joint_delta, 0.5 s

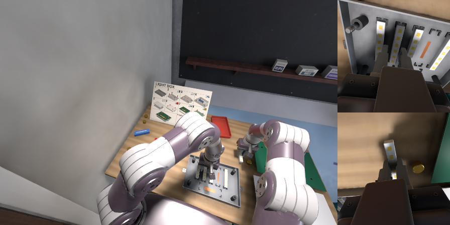R joints 9 57 10 74 0 39 -14, 547 -264 38, 0 0 -100, 8 -100 0, 15. L joints -39 36 31 86 0 27 39, 381 -69 47, 0 0 -100, 1 -100 0, 25. Torso joints 731. Base. Camera 22 23 790, 68 23 -70, 32 -95 0

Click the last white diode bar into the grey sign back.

R401332574701501398625493 L633379553639496431552500 B500500500
